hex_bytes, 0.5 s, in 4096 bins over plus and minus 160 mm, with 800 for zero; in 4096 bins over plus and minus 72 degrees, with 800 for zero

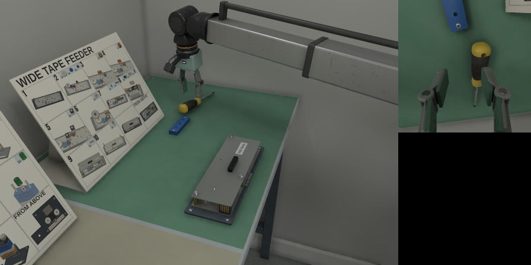R -25 473 1094, 7 99 11, -85 0 53, 45. Base. Camera 561, 0 50 87, 100 0 0

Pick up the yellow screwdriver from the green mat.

6EE8CC92F7FF87B813886800800800
